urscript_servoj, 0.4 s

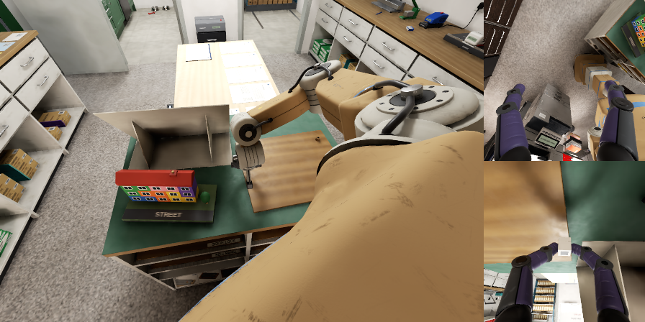R joints 60 53 -95 108 -72 -56 101, 353 -423 57, 35 -36 -86, 73 68 0, 14, tips 0 -16 146, 0 15 146. L joints 149 0 146 45 -43 115 -161, 382 426 629, 0 0 -100, 0 -100 0, 126, tips 0 75 146, 0 -74 147. Torso joints 658. Base. Head -50 51. Camera 65 -59 662, 40 -48 -78, -76 -65 0
servoj([1.0402, 0.9287, -1.6619, 1.8905, -1.2596, -0.9790, 1.7712]) # right
rq_move(227) # right
set_thumb([0.000, -0.016, 0.146]) # right
set_index([0.000, 0.015, 0.146]) # right
servoj([2.6080, 0.0041, 2.5434, 0.7886, -0.7584, 2.0011, -2.8125]) # left
rq_move(0) # left
set_thumb([0.000, 0.075, 0.146]) # left
set_index([0.000, -0.074, 0.147]) # left
set_torso([0.658])
set_base([0.000, 0.000, 0.0000])
set_head([-0.8696, 0.8893])

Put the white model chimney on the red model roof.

servoj([1.3686, 0.9323, -1.8171, 2.0319, -1.2950, -0.8141, 1.6608]) # right
rq_move(255) # right
set_thumb([0.000, -0.001, 0.139]) # right
set_index([0.000, -0.008, 0.135]) # right
servoj([2.6087, 0.0036, 2.5441, 0.7904, -0.7599, 2.0000, -2.8136]) # left
set_base([0.000, 0.000, -0.0003])
